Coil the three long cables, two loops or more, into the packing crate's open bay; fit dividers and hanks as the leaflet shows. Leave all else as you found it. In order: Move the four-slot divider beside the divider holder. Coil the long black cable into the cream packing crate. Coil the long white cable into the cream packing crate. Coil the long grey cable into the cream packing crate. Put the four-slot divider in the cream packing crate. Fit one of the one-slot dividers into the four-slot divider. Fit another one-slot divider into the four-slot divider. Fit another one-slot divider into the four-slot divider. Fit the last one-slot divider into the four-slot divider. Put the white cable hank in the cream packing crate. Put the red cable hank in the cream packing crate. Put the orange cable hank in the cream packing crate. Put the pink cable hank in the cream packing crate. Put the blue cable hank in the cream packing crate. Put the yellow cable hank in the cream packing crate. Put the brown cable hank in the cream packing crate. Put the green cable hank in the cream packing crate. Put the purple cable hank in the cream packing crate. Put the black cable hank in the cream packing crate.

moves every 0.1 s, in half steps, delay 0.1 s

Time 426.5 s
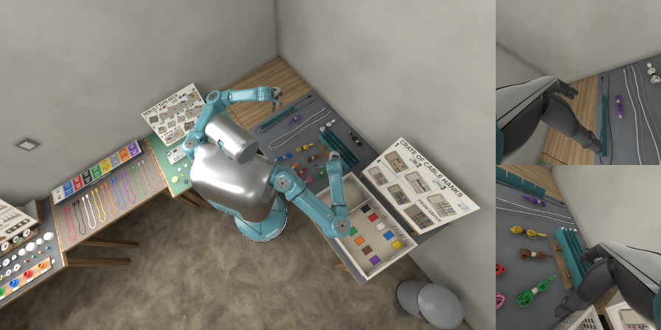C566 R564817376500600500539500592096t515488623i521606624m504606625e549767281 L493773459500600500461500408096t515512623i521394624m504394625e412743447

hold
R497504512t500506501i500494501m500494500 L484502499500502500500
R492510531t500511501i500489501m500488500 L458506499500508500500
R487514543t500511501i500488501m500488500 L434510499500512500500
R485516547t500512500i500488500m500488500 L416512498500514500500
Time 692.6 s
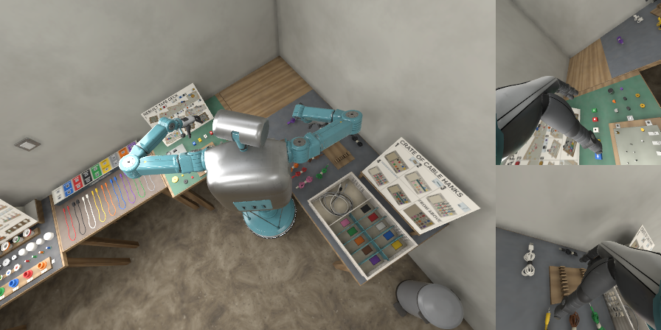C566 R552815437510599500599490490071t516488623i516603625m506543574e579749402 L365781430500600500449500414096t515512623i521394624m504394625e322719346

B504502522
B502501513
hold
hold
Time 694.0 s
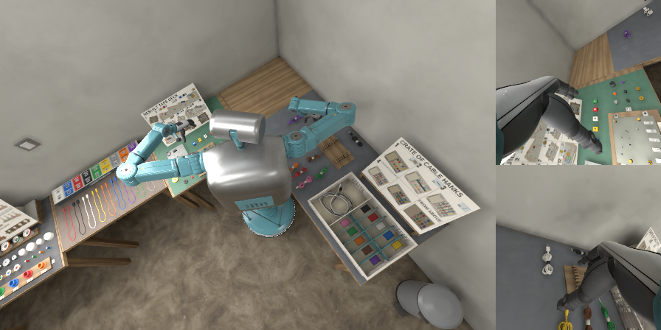C566 R548816448504600501599497485052t516500625i516591627m506543574e575748411 L359781425500600500455500411096t515512623i521394624m504394625e322719338

R562526524503556520500t500511500i500494499
R564528521501558510500t500514500i500489500
R564530519496560500500t500513500i500487500
R563534515495560492500t500510500i500488500
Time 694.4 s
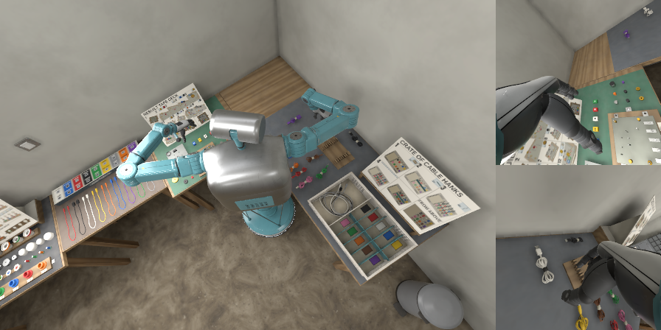C566 R561822453492600503584508447033t515514624i516582625m506543574e577748407 L359781425500600500455500411096t515512623i521394624m504394625e322719338

R557540512493558490500t500504500
R549546506493552490500
R531550506497532492500t500498500e476518524
R516548503t500503500i499496500e481516517
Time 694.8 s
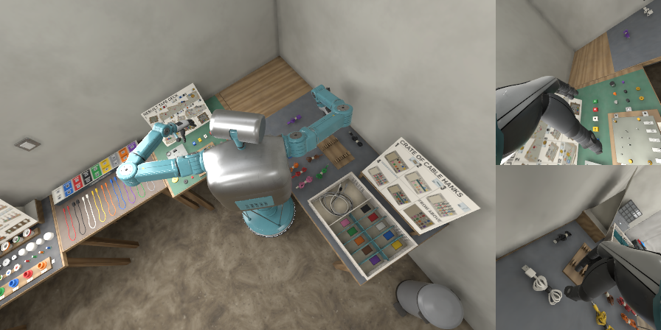C566 R572830455498600500559501419023t515521624i516573625m506543574e573753413 L359781425500600500455500411096t515512623i521394624m504394625e322719338

R506528504
R502510500500500500500t500501500i500499500
Rt500507499i501494499m500500499
Rt500502500i500499500m500500501
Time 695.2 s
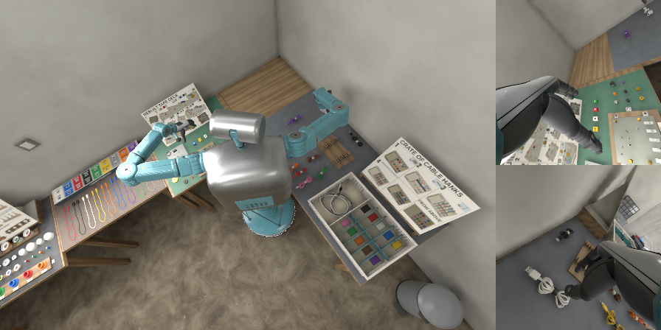C566 R574836456500600500555500416020t515522624i515570625m506543574e570755415 L359781425500600500455500411096t515512623i521394624m504394625e322719338

R498504502t500504499i500496499m500501500
R493524511500506500500t500499500i500502500m500500501
R489546517500512500500i500502500
R487560519500514500500
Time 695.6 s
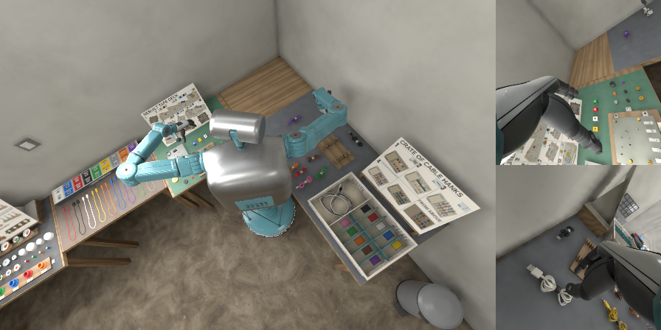C566 R573838457500600500553500415014t515526624i516567625m506544574e568757416 L359781425500600500455500411096t515512623i521394624m504394625e322719338

R489562517502512500500
R493556509
R498542504
R500522502500500500500
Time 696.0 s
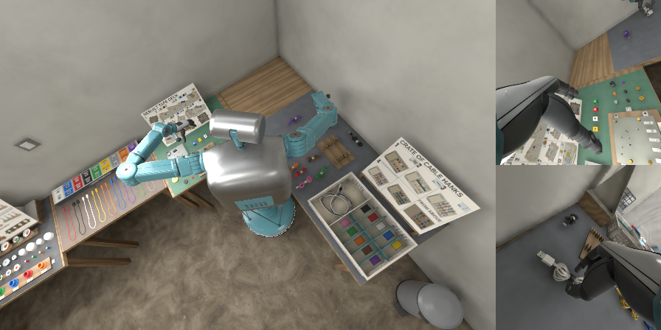C566 R571852460500600500546500411016t515525624i516569625m506543575e558765422 L359781425500600500455500411096t515512623i521394624m504394625e322719338

R500508500
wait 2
Rt500502500i500499500
Rt500504500i500497500
hold
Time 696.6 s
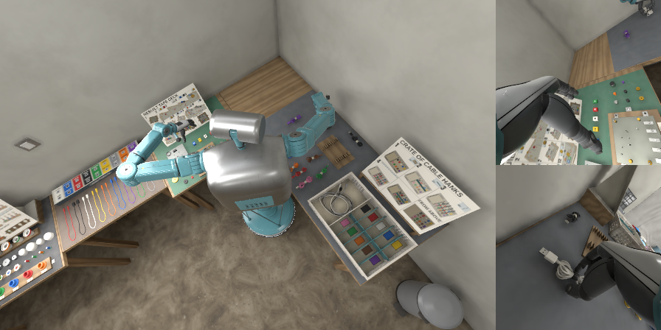C566 R571854460500600500546500411016t515525624i516569625m506543575e556767423 L359781425500600500455500411096t515512623i521394624m504394625e322719338

Rt500503500i500497500
Rt499503500i499497500
Ri499497500
Rt500503500i500497500
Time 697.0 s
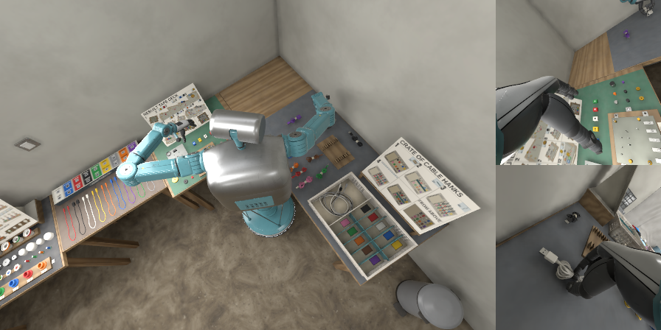C566 R571854460500600500546500411010t515529624i516566625m506543574e556767423 L359781425500600500455500411096t515512623i521394624m504394625e322719338

Rt500503500i500496500
Rt500503500i500496500
Rt500503500i500496500
Rt500503500i500496500
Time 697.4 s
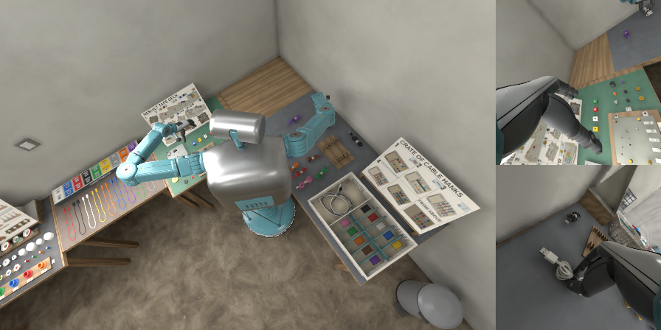C566 R571854460500600500546500411006t515532624i515563625m506543574e556767423 L359781425500600500455500411096t515512623i521394624m504394625e322719338

Rt500503500
Rt501500500i500499500
Rt501504499i501495498m500500499
Rt501508498i502491497m500500497
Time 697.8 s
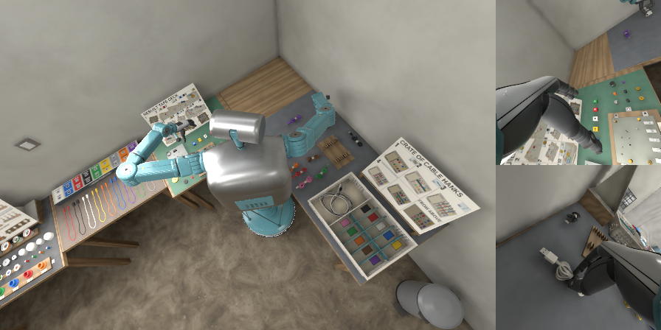C566 R571854460500600500546500411003t515534624i515561626m506543574e556767423 L359781425500600500455500411096t515512623i521394624m504394625e322719338

Rt501509497i502490497
Rt500510497m500500497
Rm500500497
Ri501491497m500500497
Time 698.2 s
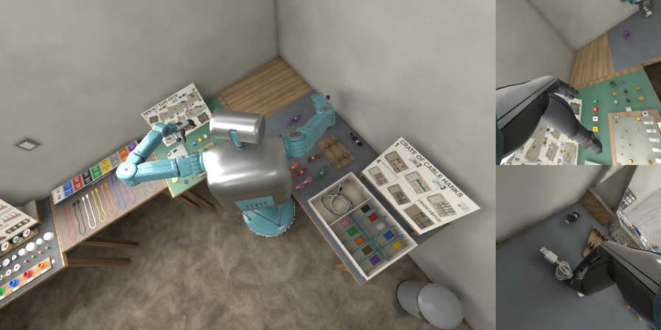C566 R571854460500600500546500411001t516535624i516559625m506543572e556767423 L359781425500600500455500411096t515512623i521394624m504394625e322719338

Rm500500497
hold
R500496500t501509497m500500497
R500476500
R500452500m500500497
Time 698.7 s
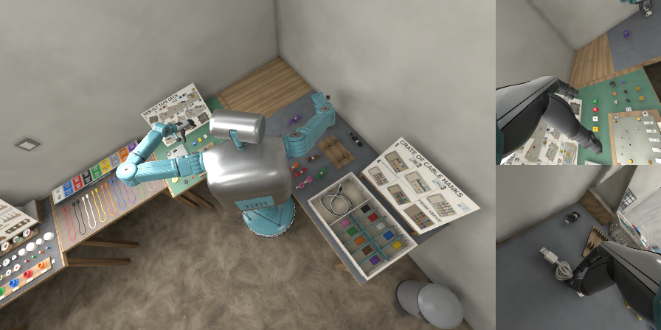C566 R571854460500600500546500411001t515535624i516559625m506544568e556767423 L359781425500600500455500411096t515512623i521394624m504394625e322719338

R500430498
R498414498m500501497
R488408497500498500500e541448483
R476408496498492500500
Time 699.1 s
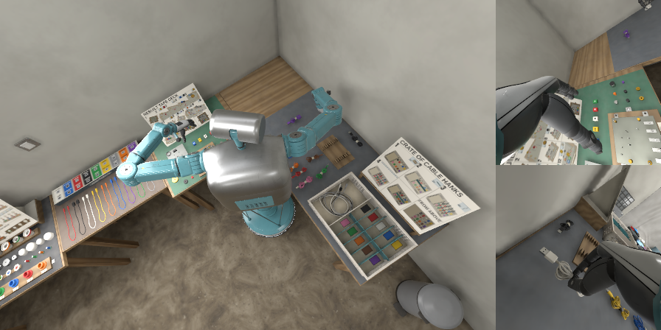C566 R571840460500600500546500411001t515535624i516559625m506544564e564759419 L359781425500600500455500411096t515512623i521394624m504394625e322719338

R459416489498476500500
R445422486498460500500
R435432483498452500500
R433440483498452502500
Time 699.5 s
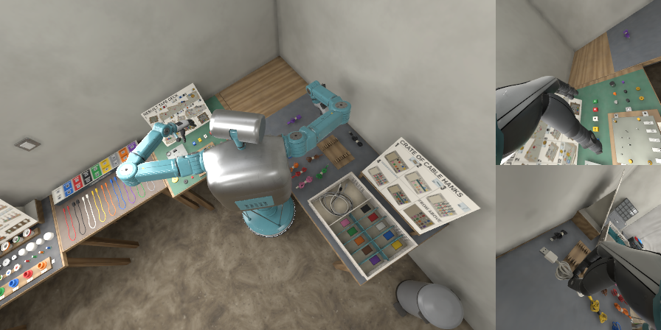C566 R565823458500600500557500418001t515535624i516559625m506545563e571750416 L359781425500600500455500411096t515512623i521394624m504394625e322719338

R441452486498458502500
R453464489500468500500
R473480494500484500500e498486506
Re498490504
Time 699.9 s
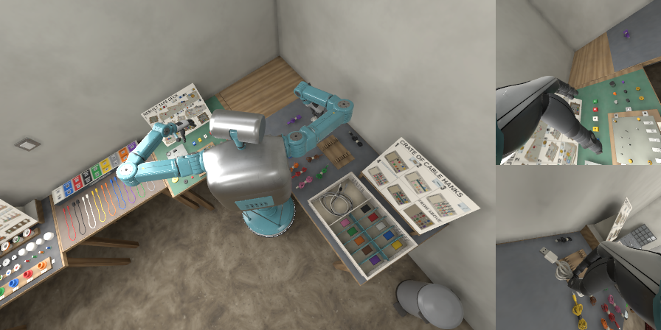C566 R552811455500600500581500441001t515535624i516559625m506545563e572747415 L359781425500600500455500411096t515512623i521394624m504394625e322719338

hold
R500502500498500500500
B500500499
R500500500 B498500493
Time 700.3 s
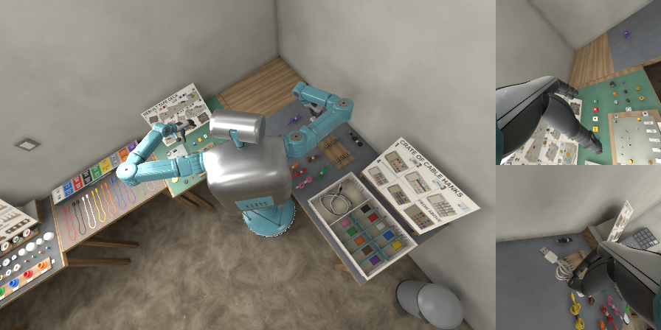C566 R549810454500600500583500444001t515535624i516559625m506545563e572746416 L359781425500600500455500411096t515512623i521394624m504394625e322719338

B496501481
B493501467
B490501455
B487502445
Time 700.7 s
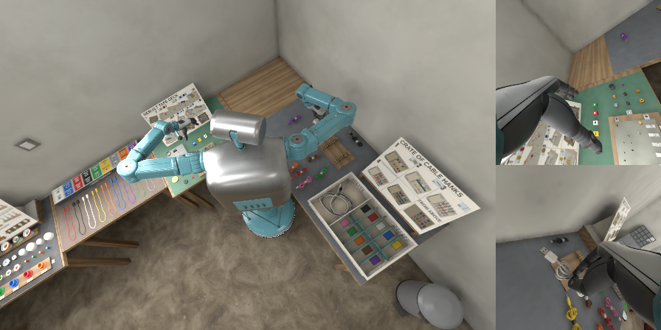C566 R555810447500600499580500440001t515535624i516559625m506545563e575746407 L363781429500600500450500413096t515512623i521394624m504394625e321719344

B485503437
B484503431
B484503427
B484503427
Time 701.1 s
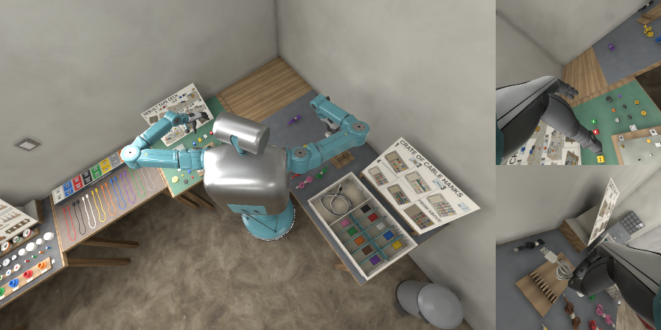C566 R571810420500600500567500426001t515535624i516559625m506545563e584746377 L379781438500600500435500424096t515512623i521394624m504394625e322719363

B484503429
B485503434
B487503441
B489502450
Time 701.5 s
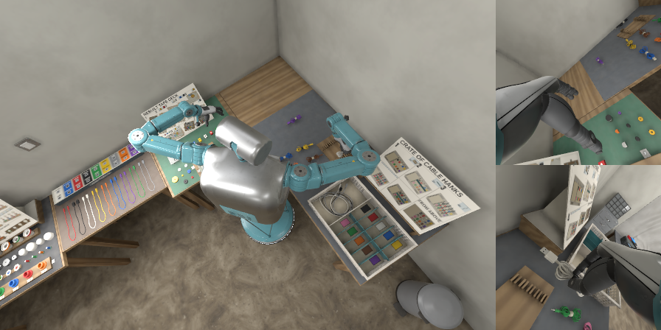C566 R583810386500600500549500413001t515535624i516559625m506545563e586746342 L399781445500600500420500440096t515512623i521394624m504394625e327719384

B492501461
B495501474
B497501488
hold
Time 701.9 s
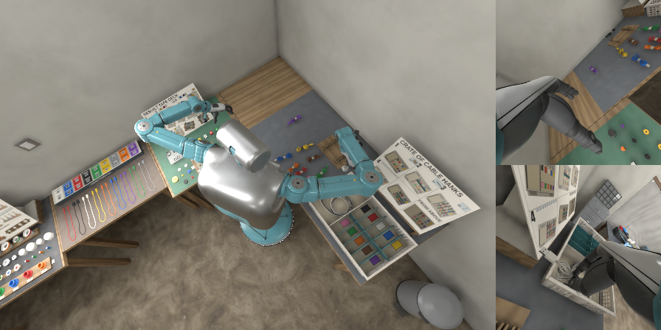C566 R587810366500600500538500408001t515535624i516559625m506545563e584746322 L411781448500600500413500451096t515512623i521394624m504394625e332719396

hold
hold
hold
hold
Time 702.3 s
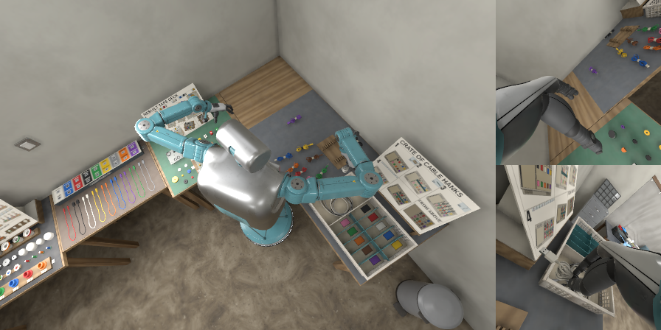C566 R586810366500600500538500407001t515535624i516559625m506545563e583746321 L412781448500600500413500451096t515512623i521394624m504394625e332719396

R508500473504500506500
R520500442509498515500
R532502411514498523500
R538504393516498529500
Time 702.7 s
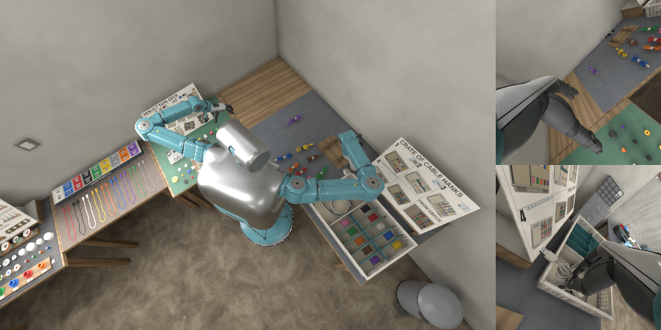C566 R588810360495600503538505408001t515535624i516559625m506545563e584745314 L412781448500600500413500451096t515512623i521394624m504394625e332719396

R543508381516496533500
R545508378516496531500
R547510380506494524500
R548512384493490515500
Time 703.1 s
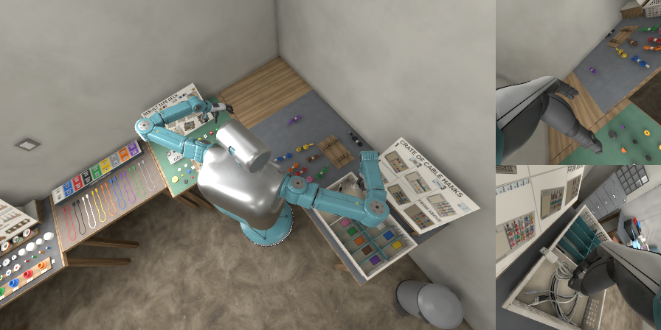C566 R596811337473595514537524410001t515535624i516559625m506545563e579737287 L412781448500600500413500451096t515512623i521394624m504394625e332719396

R546514388482488507500
R544516390476486502500
R546518390474486500500
R546520394474486500500
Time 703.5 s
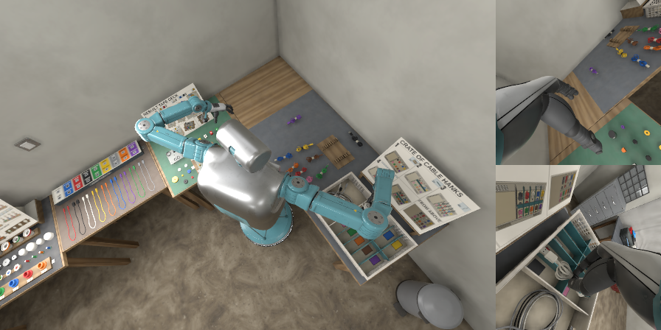C566 R605814315465594505541520411001t515535624i516559625m506545563e575734278 L412781448500600500413500451096t515512623i521394624m504394625e332719396

R545528400474486500500
R540540411476488500500
R526562440484492499500
R514578471
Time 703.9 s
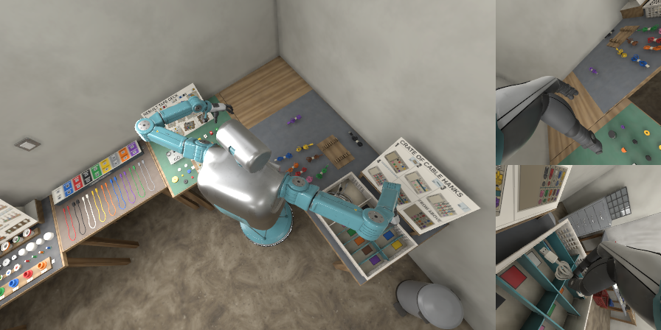C566 R616820290465592482551502414001t515535624i516559625m506545563e575734279 L412781448500600500413500451096t515512623i521394624m504394625e332719396

R505584492
R502578498
R500562502
R498542502
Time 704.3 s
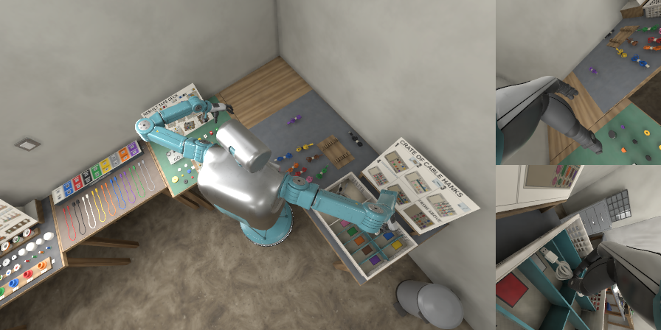C566 R618837286465591478552500415001t515535624i516559625m506545563e579742287 L412781448500600500413500451096t515512623i521394624m504394625e332719396

R500522502
hold
hold
hold
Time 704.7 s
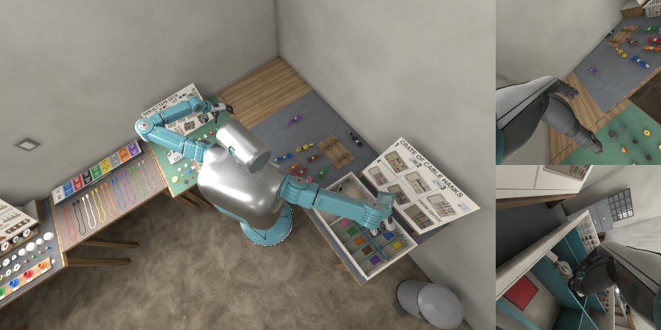C566 R618843286466591478552500415001t515535624i516559625m506545563e579745290 L412781448500600500413500451096t515512623i521394624m504394625e332719396

Rt501505499i501495499
Rt500501500i500499500
Rt500499500i500501500
Rt500498500i500501500
Rt500498500i500502500
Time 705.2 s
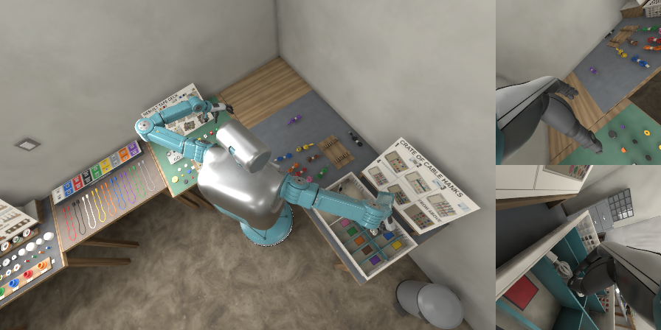C566 R618843286466591478552500415003t515534624i516560626m506545563e579745290 L412781448500600500413500451096t515512623i521394624m504394625e332719396

R500498500t500497500i500503500
R502494500t500492500i499508500m500499504
R506484504
R511468507m500498505
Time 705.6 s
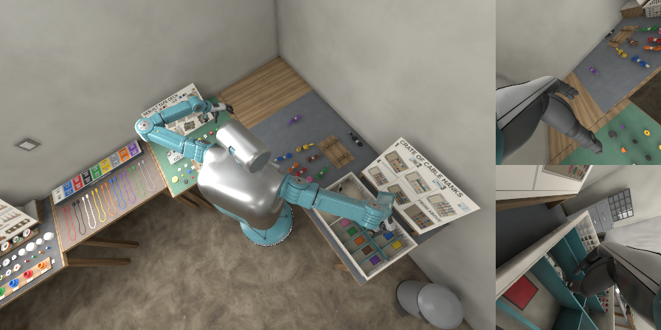C566 R618843286466591478552500415007t515532624i516563626m506545563e579745289 L412781448500600500413500451096t515512623i521394624m504394625e332719396

R515448511t500497500m500500506
R507426514502498502500m500500505
R491414517504492504500m500501504
R470434534513472513500e476464448 Le500500500
